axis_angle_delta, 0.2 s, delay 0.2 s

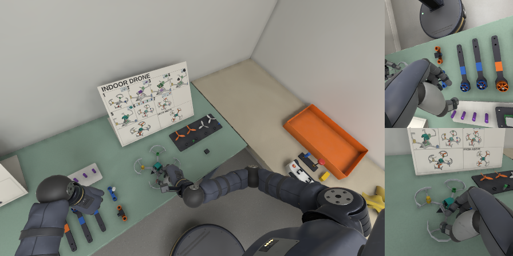R 514 65 51, 34 41 -84, 81 -59 4, 5, tips 16 32 124, 16 61 125, 6 44 68, -10 40 60, -22 40 54. L 578 329 122, 56 12 -82, 72 42 55, 16, tips 15 -25 124, 15 -69 126, 7 -43 74, -10 -40 66, -21 -39 59. Base. Camera 303 214 845, 35 -44 -83, -61 -78 16

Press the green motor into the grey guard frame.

right position: 1.5 -6.2 4.1; rotation: -0.56 -0.56 -0.60 7.0; gripper: 0.7; thumb: -0.1 -0.1 0.1; index: -0.1 0.1 0.0; middle: 0.0 0.0 0.5; ring: 0.0 0.0 0.6; little: 0.0 -0.1 0.5
left position: 0.0 0.0 0.0; gripper: 1.5; thumb: 0.0 0.0 0.0; index: 0.0 0.0 0.0; middle: 0.0 0.0 0.0; ring: 0.0 0.0 0.0; little: 0.0 0.0 0.0
base: 0.0 0.0 0.0
